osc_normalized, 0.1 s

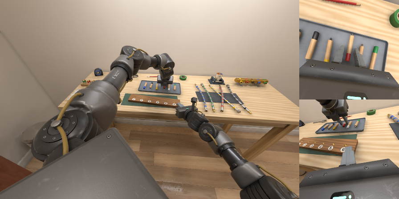R 593 354 33, 45 83 -33, 88 -47 0, 0. L 698 585 24, 41 38 -83, 68 -74 0, 31. Camera 104 64 535, 49 58 -65, 76 -64 0

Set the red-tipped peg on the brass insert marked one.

[0.000, 0.000, 0.000, 0.000, 0.000, 0.000, 1.00, -0.007, -0.006, 0.005, 0.051, -0.061, 0.000, 0.44]
